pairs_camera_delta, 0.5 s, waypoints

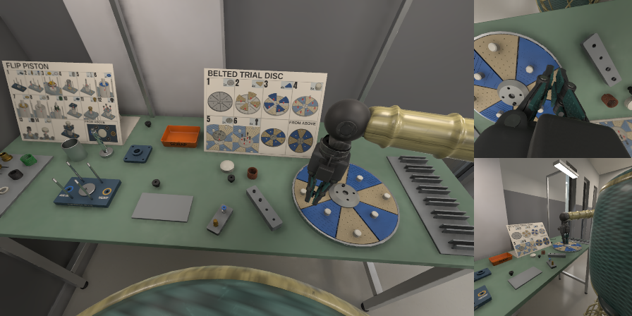R 212 98 599, -6 76 64, -88 -35 32, 8. Base. Head 17 47. Camera 601, 0 -69 -73

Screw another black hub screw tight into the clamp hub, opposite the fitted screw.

position x=+101 y=-5 z=+3 rotation rx=-0.1 ry=-30.3 rz=-32.8 grip=-8 | base forward=+0 left=+0 turn_left=+0.0 | head pan=-0.1 tilt=+0.0
